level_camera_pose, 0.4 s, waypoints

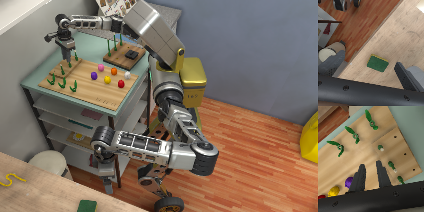R -455 916 1162, -9 99 -11, -75 1 67, 24. L -129 846 447, 0 100 0, 11 0 -99, 110. Base. Camera 1056, 4 74 67, 100 -5 0
R386729540491599489425501567024 L468712362500600500511500401110 B500500500

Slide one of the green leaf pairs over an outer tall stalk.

R364743525500600500407500536024
